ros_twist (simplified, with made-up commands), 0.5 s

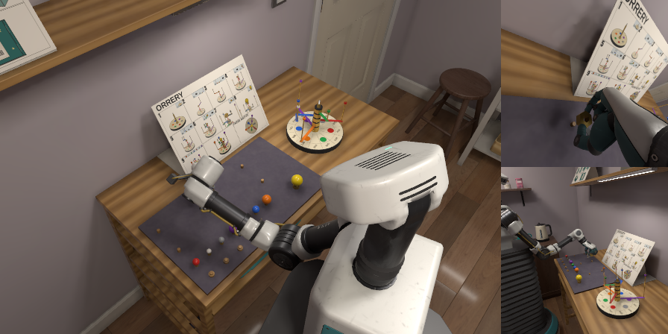R 571 -301 866, 0 0 -100, 70 -71 0, 13, tips 18 27 107, 17 65 108, 7 44 63, -10 42 57, -22 42 51. Base. Camera 34 356 1902, 32 -59 -75, -88 -48 0

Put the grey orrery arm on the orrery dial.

twist: {linear: {x: -0.033, y: -0.141, z: 0.080}, angular: {x: 0.00, y: 0.00, z: 0.69}}
gripper: {position: 0.000}
thumb: {thumb_x: 0.000, thumb_y: 0.000, thumb_z: 0.000}
index: {index_x: 0.000, index_y: 0.000, index_z: 0.000}
middle: {middle_x: 0.000, middle_y: 0.000, middle_z: 0.000}
ring: {ring_x: 0.000, ring_y: 0.002, ring_z: -0.002}
little: {little_x: 0.000, little_y: 0.000, little_z: 0.000}
cmd_vel: {linear: {x: 0.000, y: 0.000}, angular: {z: 0.000}}
